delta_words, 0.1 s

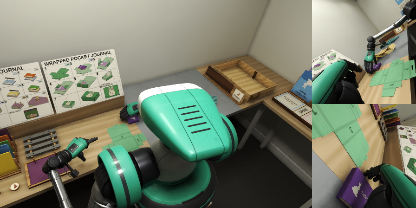R -65 1050 1025, -22 89 40, -88 0 -48, 96, tips 15 -9 124, 21 102 125, 4 103 125, -12 103 122, -27 98 105. L -238 941 673, 30 81 50, -42 58 -70, 72, tips 15 12 123, 15 -105 124, 6 -44 75, -10 -40 66, -21 -39 60. Base. Camera 1066, 7 67 74, 100 -10 0

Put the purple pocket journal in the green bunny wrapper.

R right 0 close 3t500503500i500497500m500497500r500497500l500496502 L right 0 open 1t500500500i500500501m500500500r500500500l500500500 B500500500
